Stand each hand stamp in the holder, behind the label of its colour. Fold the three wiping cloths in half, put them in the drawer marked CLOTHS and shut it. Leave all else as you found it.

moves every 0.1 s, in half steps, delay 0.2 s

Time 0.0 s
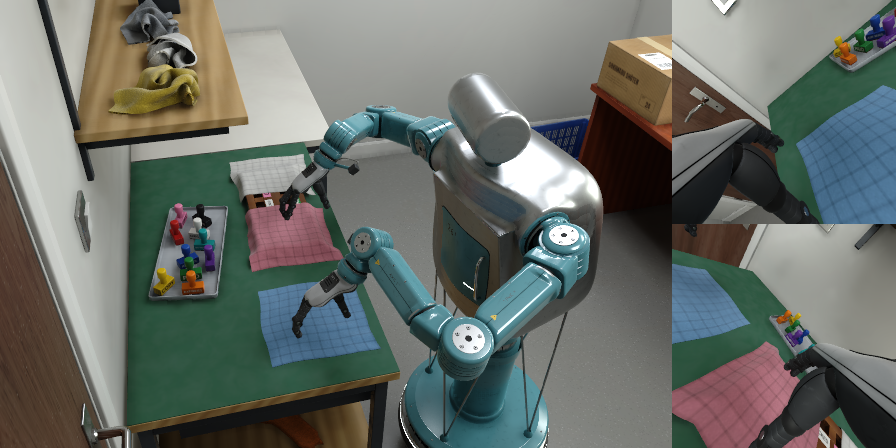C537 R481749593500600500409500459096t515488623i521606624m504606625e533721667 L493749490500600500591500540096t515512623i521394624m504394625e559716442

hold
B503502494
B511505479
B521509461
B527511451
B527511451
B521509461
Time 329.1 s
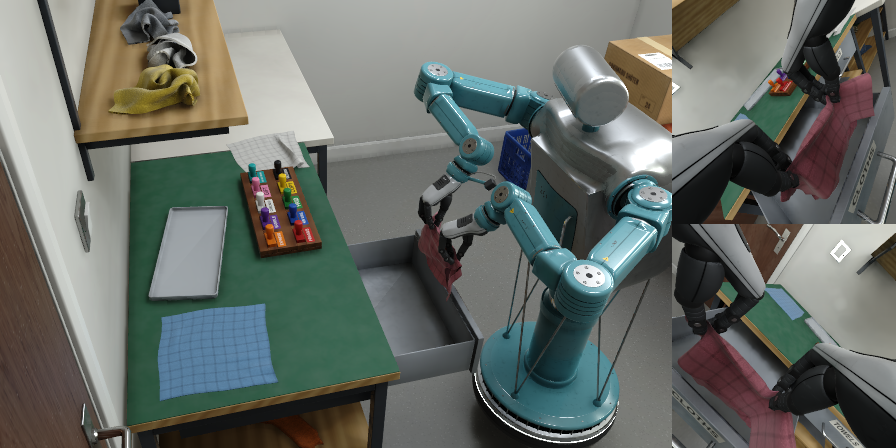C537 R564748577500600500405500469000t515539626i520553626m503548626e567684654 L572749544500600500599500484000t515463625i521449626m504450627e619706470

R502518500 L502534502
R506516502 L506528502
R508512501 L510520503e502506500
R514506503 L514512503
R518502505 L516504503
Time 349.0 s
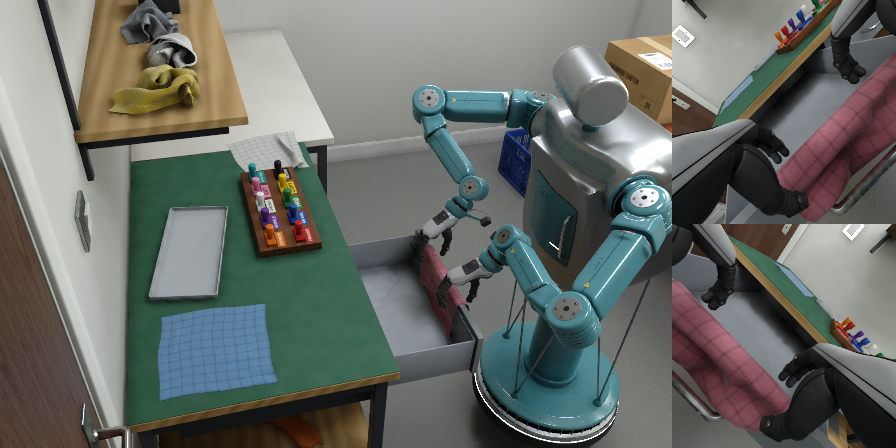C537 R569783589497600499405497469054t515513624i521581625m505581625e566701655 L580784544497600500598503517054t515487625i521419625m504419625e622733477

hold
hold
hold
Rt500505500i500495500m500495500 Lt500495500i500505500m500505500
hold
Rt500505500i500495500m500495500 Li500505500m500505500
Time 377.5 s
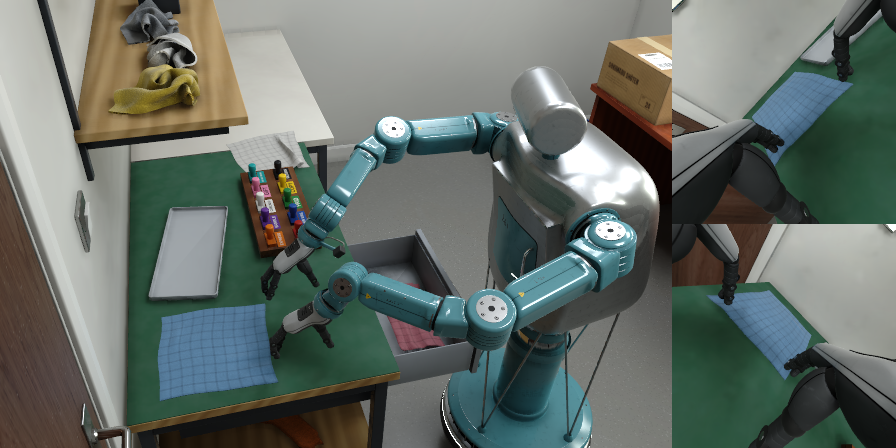C537 R474762529505600502404505471096t515488623i522606624m504606626e534696595 L482762483505600501599495512096t515512623i522394624m504394625e572714458

B505502500
B503502500
hold
B501501500
hold
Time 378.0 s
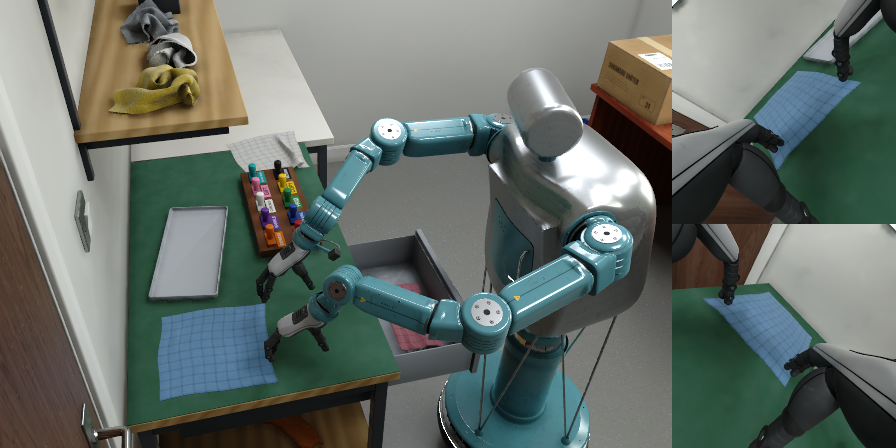C537 R471762527505600502404505471096t515488623i522606624m504606626e532696593 L480762481505600501599495512096t515512623i522394624m504394625e570714456

hold
hold
hold
hold
hold
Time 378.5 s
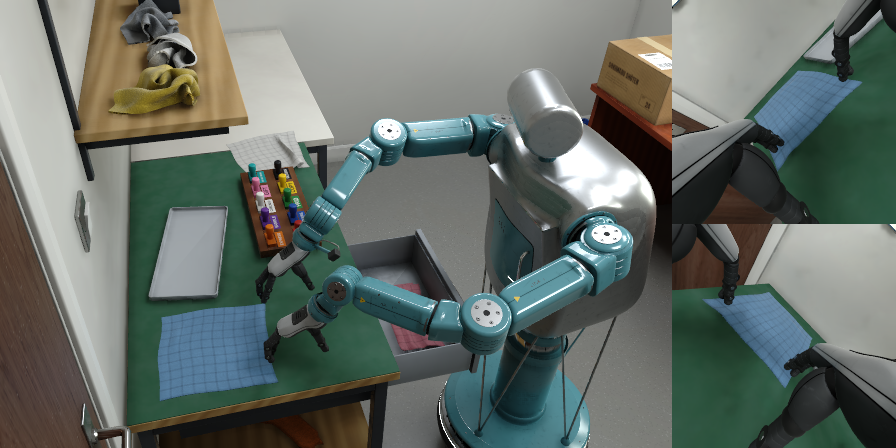C537 R471762527505600502404505471096t515488623i522606624m504606626e532696593 L480762481505600501599495512096t515512623i522394624m504394625e569714456

R498502500 L498502500
R496506498 L496506496
R492512497 L492512495
R487518493 L485518493
R483522491 L483522491
R483524493 L483524491
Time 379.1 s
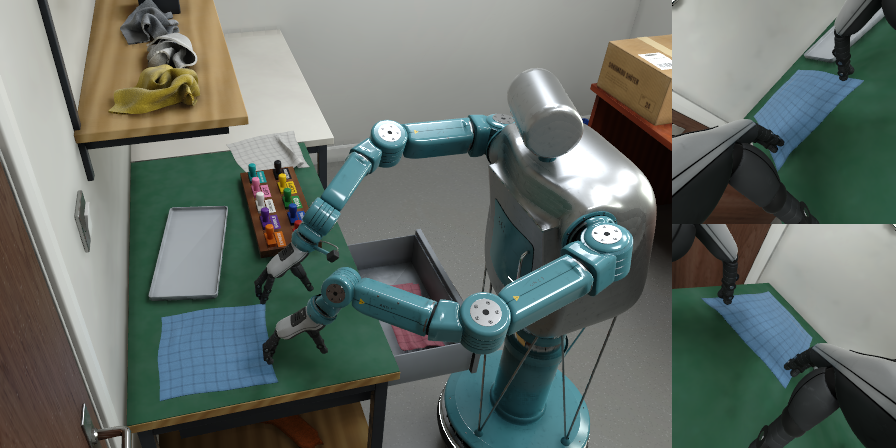C537 R470763527505600502404505471096t515488623i522606624m504606626e532697592 L479763480505600501599495512096t515512623i522394624m504394625e569714456

R488522495 L487522493498498500500
R492516499 L492516497
R494512498 L496510496
L496506498
hold
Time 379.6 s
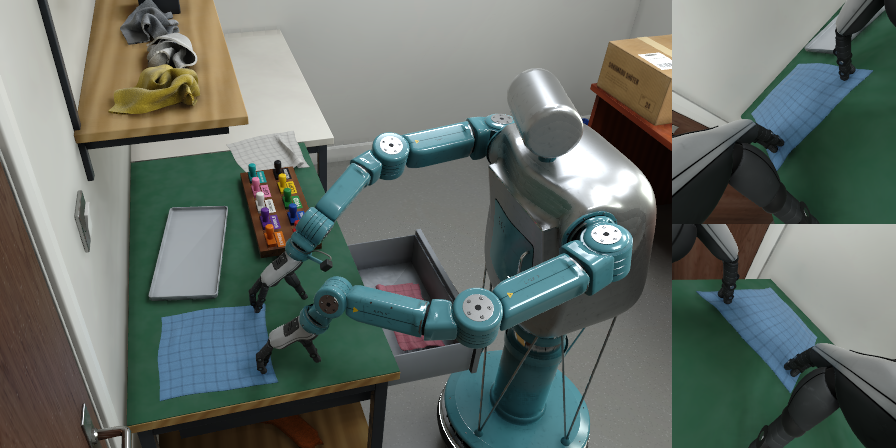C537 R467769525505600502404506471096t515488623i522606624m504606626e533702586 L475769478505600500599495513096t515512623i522394624m504394625e567716461

hold
hold
R500502500
L502504500
R500506500 L502506500
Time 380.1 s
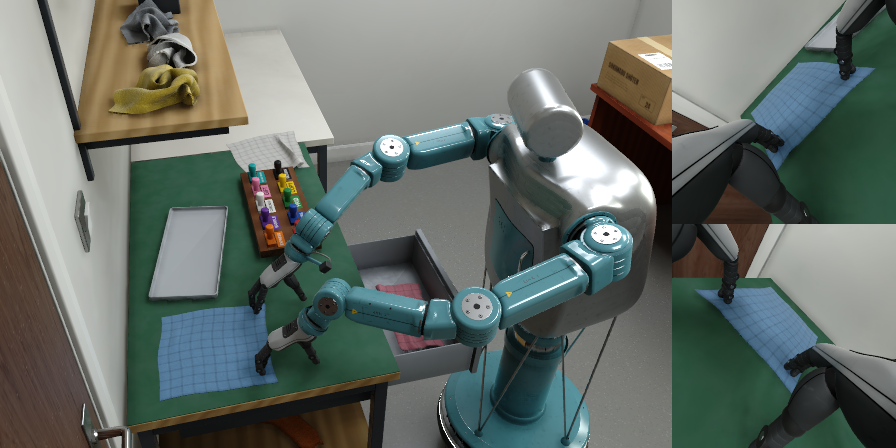C537 R466769525505600502404505471096t515488623i522606624m504606626e533703586 L475769478505600500599495513096t515512623i522394624m504394625e567716462

R500506500 L500508500
R500508500 L500506500
R500508500 L500508500
R500508500 L500510500
R500510500 L500510500502502498500
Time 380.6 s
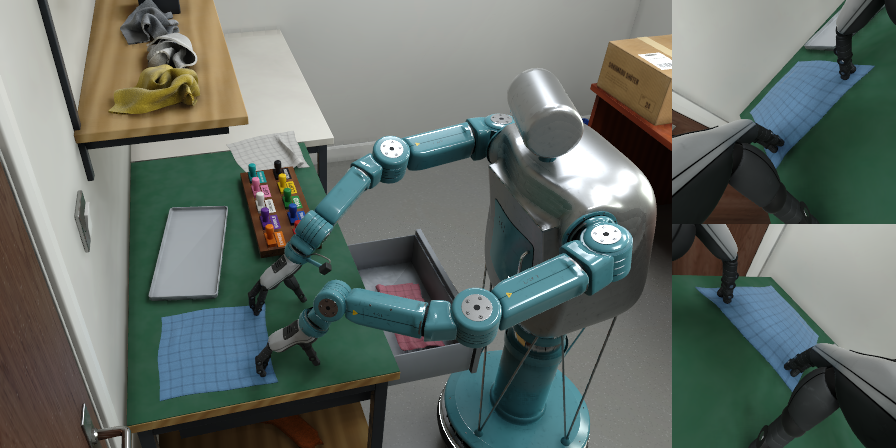C537 R466770525505600502404505471096t515488623i522606624m504606626e534704585 L475770478505600500599495513096t515512623i522394624m504394625e567717462

hold
hold
R502508502m501500500 Lm501499500
L502508500
R500506500m501500500
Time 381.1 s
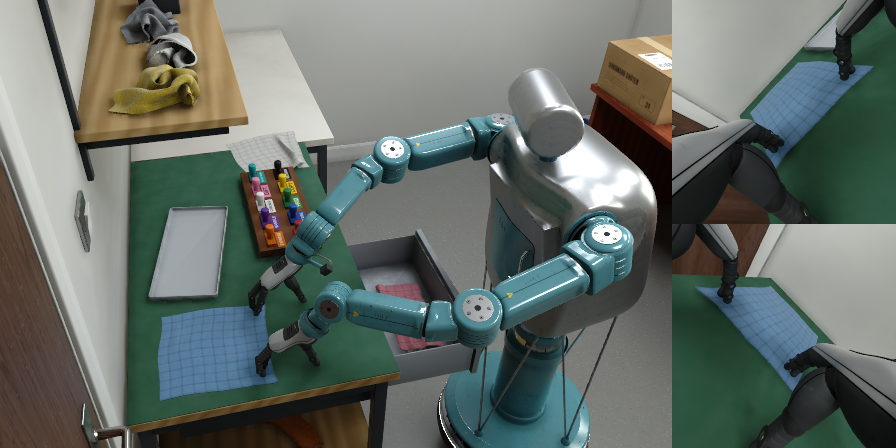C537 R466771525504600502404504471096t515488623i522606624m504606625e534704585 L475771478504600501599496512096t515512623i522394624m504394625e567717462

hold
R502506500
hold
Lm501499501
R502506500500498498500m500500501
hold
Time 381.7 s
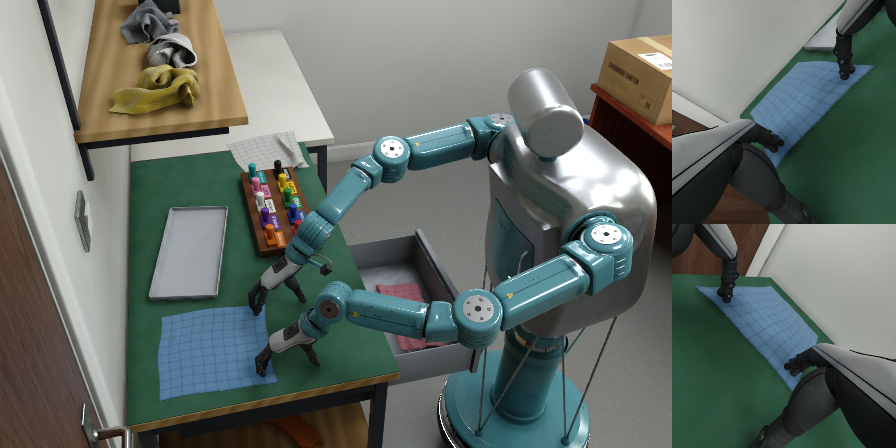C537 R466771525504600502404504471096t515488623i522606624m504606625e534704585 L475771478504600501599496512096t515512623i522394624m504394625e567717462

R500506500
hold
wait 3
R502506500m501501500 L502508502m500498500
R506508502 L506506504
R510506505 L510506505
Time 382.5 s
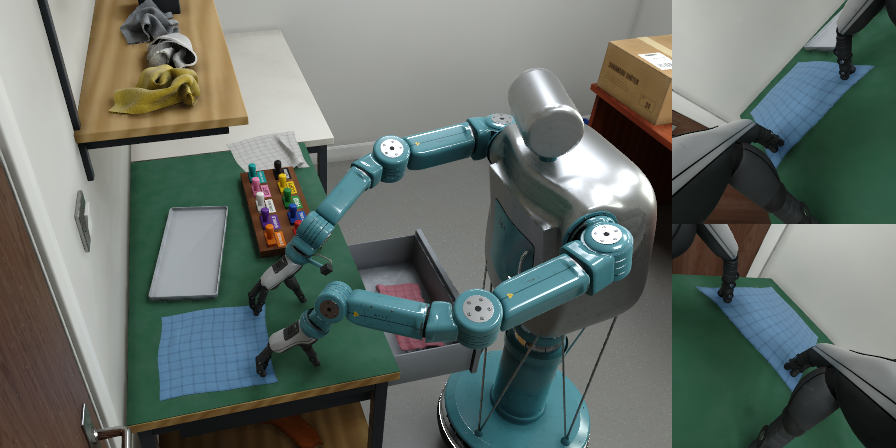C537 R466771525503600501405504470096t515488623i522606624m504606625e533704586 L475771478504600501599496512096t515512623i522394624m504394625e567717462

R519506509 L517506509
R527506510 L527506512m501502501
R535504513m500494501 L537506515500500498500m501505501
R541504517m500493502 L543506517m501507501
R545504519m500492502 L545504519502498496500m501508501
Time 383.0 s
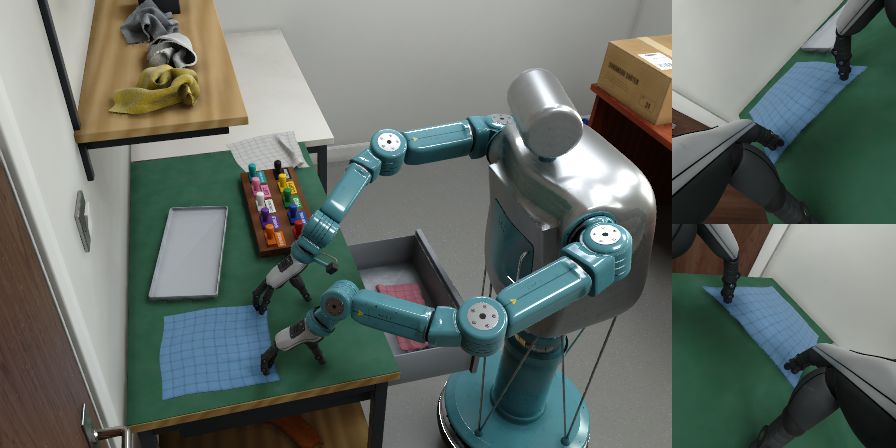C537 R470771526503600501405504470096t515488623i522606624m505612624e532702590 L479771480504600501599496512096t515512623i522394624m504388625e569718458

R546504521m500492502 L548504521502498496500m501508502
R548504521502498496500m500491502 L550506520
R548504521m499491502 L552506520m501507502
R548504521m499491501 L552506520
R548506521500500496500 L550506520500498496500m500508501
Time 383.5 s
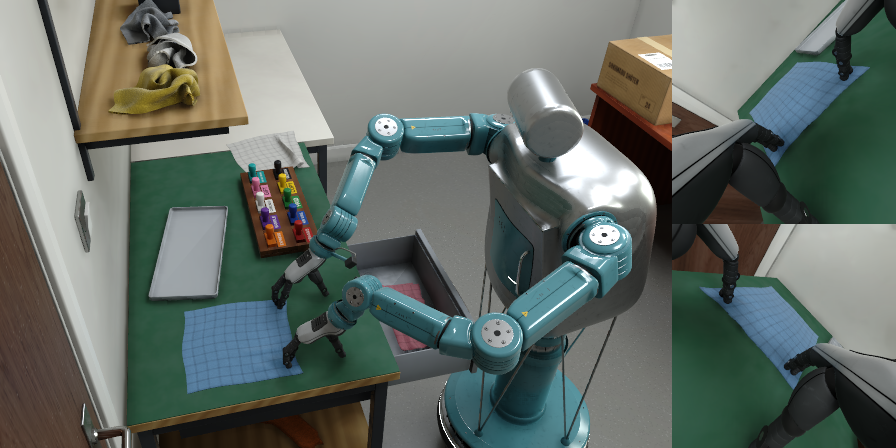C537 R481771531503600502405504469096t515488623i522606624m505609625e530697601 L491771484504600501599496513096t515512623i522394624m504391625e575721450

R548506521m500492501 L550506520
R548504521 L550506520
R550504520502498496500 L552506520m500506501
R548504521m500494501 L552506520502498496500
R548504521 L550504520
